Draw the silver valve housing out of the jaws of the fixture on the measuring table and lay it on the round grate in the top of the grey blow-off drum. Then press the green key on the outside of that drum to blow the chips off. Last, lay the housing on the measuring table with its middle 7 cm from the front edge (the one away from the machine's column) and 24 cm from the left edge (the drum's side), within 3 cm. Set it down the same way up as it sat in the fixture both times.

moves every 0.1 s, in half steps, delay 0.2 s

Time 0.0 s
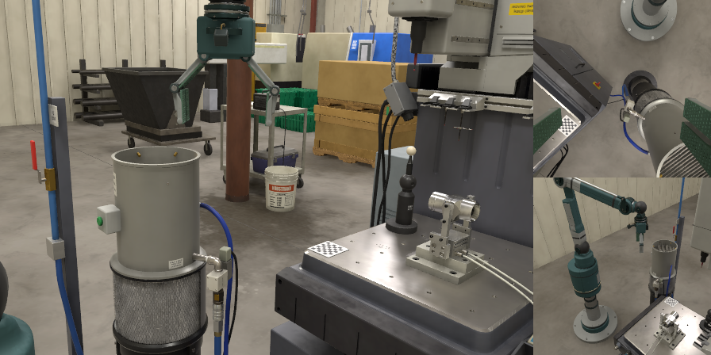C515 R479539507500600500400500507164e403423371

hold
R508502502500502500500
R523504503501504498496
R544506507503508499500
R562508510505512498497
R583512514505514498500
R593514512505516496497
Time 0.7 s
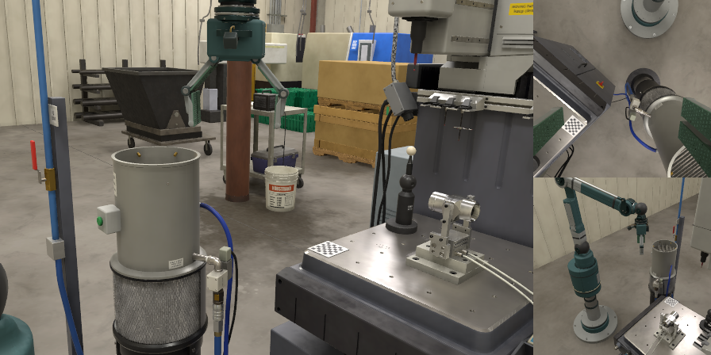C515 R486540508500600502401500512158e404423374

R601516514505518494500
R601514514505520494496
R603514515505520494500
R602516517506518492497
R602516517506518492500
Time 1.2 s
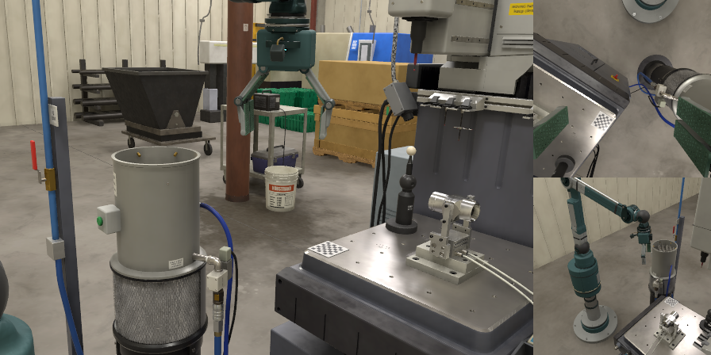C515 R513544512502600506404500528150e413423386

R602514517506520492496
R603514515506520492500
R601516514506518492497
R600516516508518493500
R600514516507518495497
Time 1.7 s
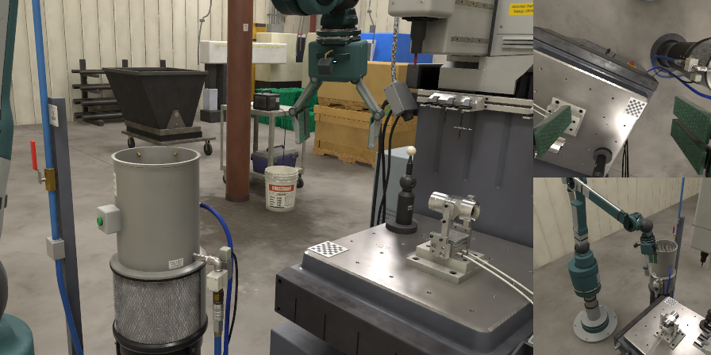C515 R542549516507599511411501545141e427425399

R603514515505520494500
R602516517506520492496
R600516516506518492500
R600518516506518492500
R600522516505518494500
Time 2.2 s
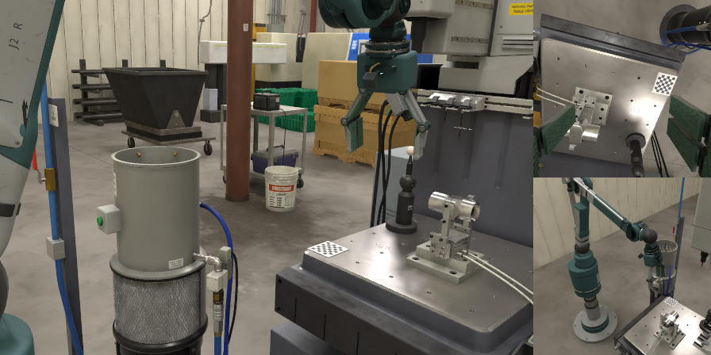C515 R570553521512598515421500561134e443430409

R597524517505516494497
R597530521505512494500
R594536519505510494500
R581538517503508495500
R564536515503504495500
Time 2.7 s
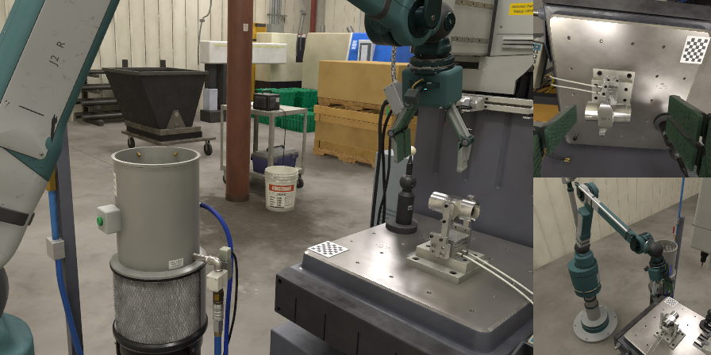C515 R597560525516597517430499571131e460438419

R545528512
R529518506
R513510505
hold
hold
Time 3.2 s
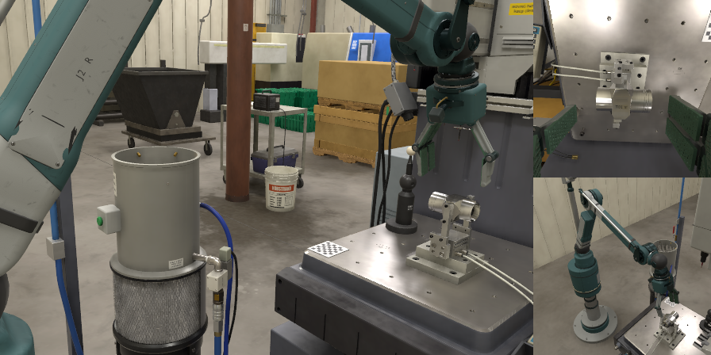C515 R611568529518597518432500573131e473446426

hold
R501502503
R502510505500502500500
R505522507
R508538511500504500500
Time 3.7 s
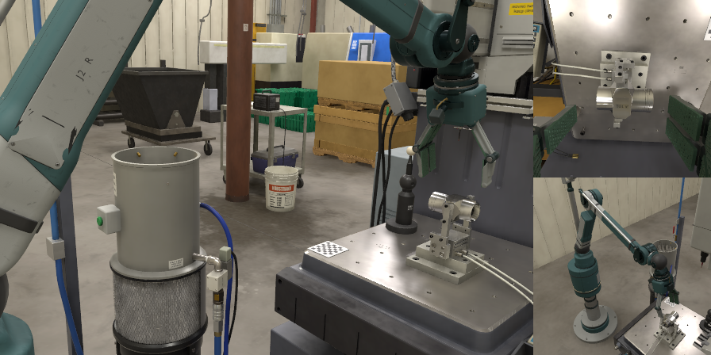C515 R611568529519597518432500574131e473446426

R510550516
R510554516500502500500
R511552513500502500500
R511550510
R510542507
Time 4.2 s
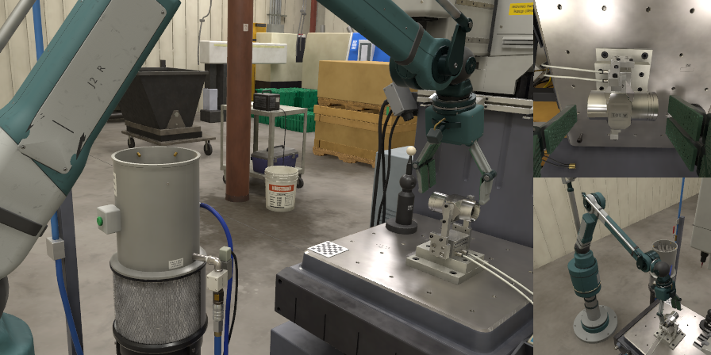C515 R614581533520597517434500575131e477451430

R507530504
R503518504
R500508500
R500502500
hold
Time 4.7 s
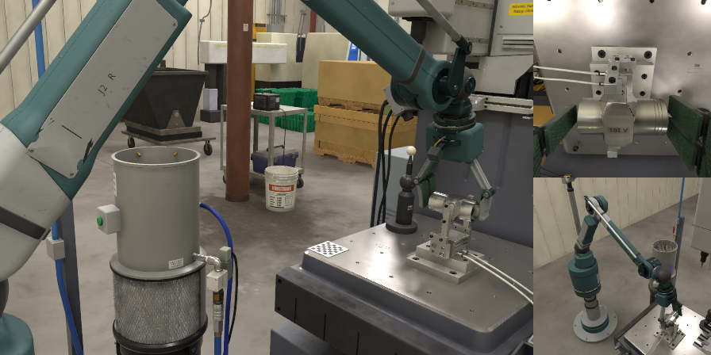C515 R615589534520597517435500576131e482455434

R500500500500500500460
R502500501500500500460
R500500500500500500460
hold
R500500500500500500460
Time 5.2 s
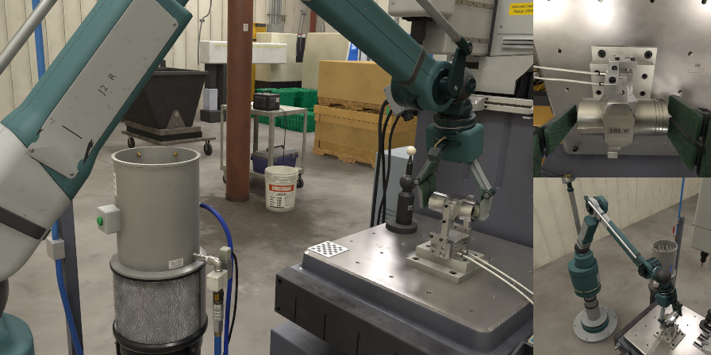C515 R615590534520597517435500576125e482455434

R501500498500500500490
R501500498500500500490
R501500498500500500490
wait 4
R494500508
R485500519
R475498530
R466498539
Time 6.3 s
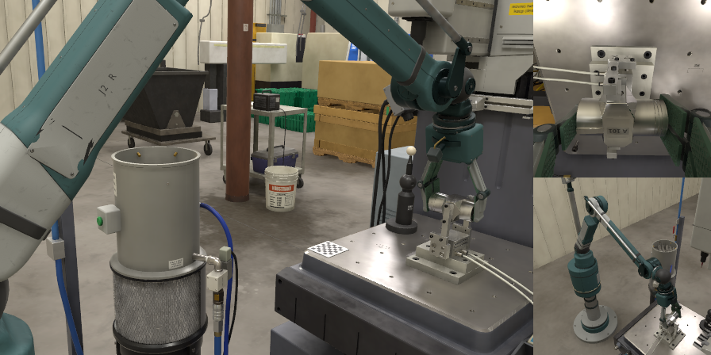C515 R615590534520597517435500576107e482455434

R464494542
R464490544
R471480534500500500500
R472470533
R477472522
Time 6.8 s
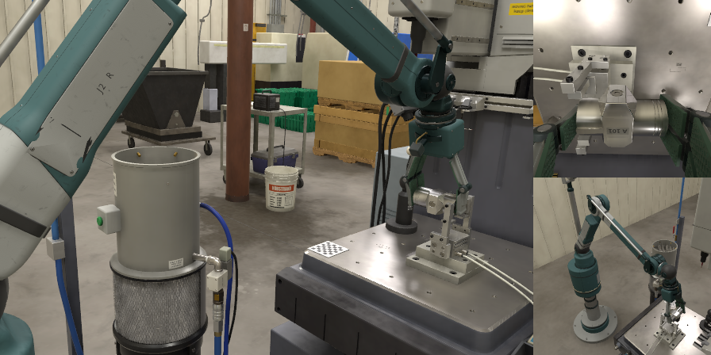C515 R607588544520597517435500576107e479455437

R486482513
R494492508
hold
R500498500
hold
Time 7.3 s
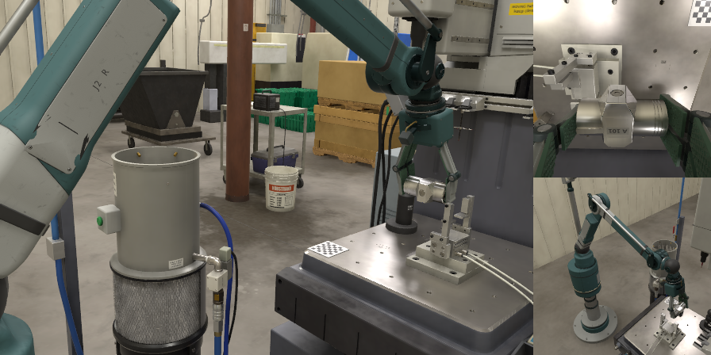C515 R603583548520597517435500576107e475453438

R497498501
R486496502
R469490504
R445482505
R427478507
